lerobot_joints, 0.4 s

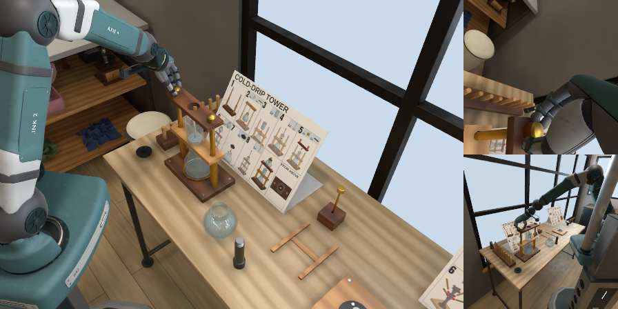R joints -77 25 104 9 -29, 193 585 311, 31 5 -95, -17 99 0, 23, tips 15 24 124, 21 63 126, 4 62 125. Torso joints 677. Base. Camera 529 -365 993, -12 71 -70, 99 17 0
{"j1.pos": -77.4, "j2.pos": 25.4, "j3.pos": 104.4, "j4.pos": 9.5, "j5.pos": -28.7, "grip.pos": 24, "thumb_x.pos": 14.8, "thumb_y.pos": 24.5, "thumb_z.pos": 124.3, "index_x.pos": 21.0, "index_y.pos": 62.8, "index_z.pos": 126.0, "middle_x.pos": 3.9, "middle_y.pos": 62.0, "middle_z.pos": 125.1, "t1.pos": 677.4, "forward.pos": 0.0, "left.pos": 0.0, "turn_left.pos": 0.0}

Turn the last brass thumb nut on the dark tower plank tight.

{"j1.pos": -77.3, "j2.pos": 25.4, "j3.pos": 104.5, "j4.pos": 9.5, "j5.pos": -28.7, "grip.pos": 7, "thumb_x.pos": 14.9, "thumb_y.pos": 24.6, "thumb_z.pos": 124.3, "index_x.pos": 21.1, "index_y.pos": 52.5, "index_z.pos": 125.4, "middle_x.pos": 3.9, "middle_y.pos": 62.0, "middle_z.pos": 125.4, "t1.pos": 677.4, "forward.pos": 0.0, "left.pos": 0.0, "turn_left.pos": 0.0}
